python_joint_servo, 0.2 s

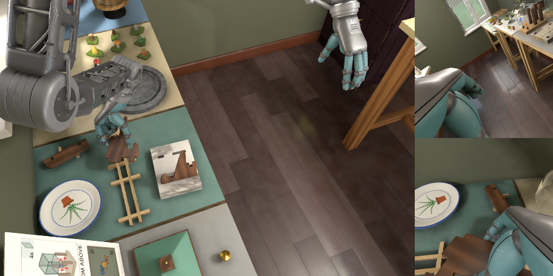R joints 13 51 -111 112 12 -88 -91, 8 -326 71, 46 -34 -82, -86 -40 -31, 37, tips 15 11 124, 15 82 125, 6 45 63, -10 43 56. L joints 19 15 -34 99 32 -65 -6, 516 19 268, 0 -10 -100, -72 69 -7, 96, tips 15 12 123, 21 -106 124, 4 -106 125, -13 -107 122. Torso joints 750. Base. Camera 481 -668 837, -25 51 -82, 90 43 -1
right.servo_j([0.227, 0.894, -1.932, 1.954, 0.214, -1.541, -1.580])
right.gripper.move(0.037)
right.move_thumb(0.015, 0.011, 0.124)
right.move_index(0.015, 0.082, 0.125)
right.move_middle(0.006, 0.045, 0.063)
right.move_ring(-0.010, 0.043, 0.056)
left.servo_j([0.325, 0.270, -0.601, 1.725, 0.558, -1.130, -0.108])
left.gripper.move(0.096)
left.move_thumb(0.015, 0.012, 0.123)
left.move_index(0.021, -0.106, 0.124)
left.move_middle(0.004, -0.106, 0.125)
left.move_ring(-0.013, -0.107, 0.122)
torso.move(0.750)
base.move(0.000, 0.000, 0.000)

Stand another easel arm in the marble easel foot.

right.servo_j([0.218, 0.956, -1.891, 2.007, 0.190, -1.448, -1.476])
right.gripper.move(0.023)
right.move_thumb(0.016, 0.033, 0.121)
right.move_index(0.017, 0.061, 0.122)
right.move_ring(-0.010, 0.042, 0.056)
